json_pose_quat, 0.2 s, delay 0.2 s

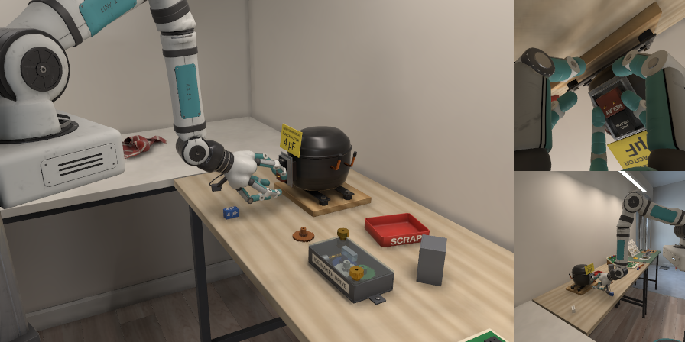R 642 1 67, 80 -29 -53, 49 -18 85, 57, tips 0 -37 146, 34 -11 145, 21 29 146, -23 29 146, -34 -11 145. Base. Camera -208 -804 550, 65 67 -36, 71 -71 -3
{"arm": {"position": [0.642, 0.001, 0.067], "rotation": [0.399, 0.717, 0.500, 0.278], "gripper": 0.057, "thumb": [0.000, -0.037, 0.146], "index": [0.034, -0.011, 0.145], "middle": [0.021, 0.029, 0.146], "ring": [-0.023, 0.029, 0.146], "little": [-0.034, -0.011, 0.145]}, "base": [0.000, 0.000, 0.000]}

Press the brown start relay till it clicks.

{"arm": {"position": [0.640, 0.002, 0.067], "rotation": [0.398, 0.717, 0.500, 0.278], "gripper": 0.062, "thumb": [0.000, -0.040, 0.146], "index": [0.038, -0.012, 0.146], "middle": [0.023, 0.032, 0.146], "ring": [-0.023, 0.032, 0.146], "little": [-0.038, -0.013, 0.146]}}
